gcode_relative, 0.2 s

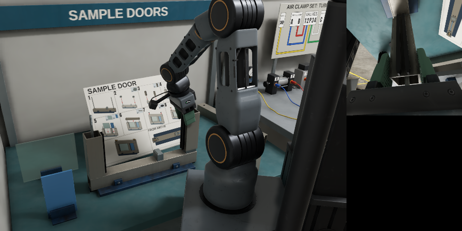R 202 -289 959, -23 -16 -96, 56 -83 0, 44. Base. Camera 151 709 1453, 9 -89 -44, -99 -11 3

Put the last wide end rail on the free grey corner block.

G91 G1 X0.0 Y0.7 Z-11.5 A0.0 B0.0 C0.0 S27.8
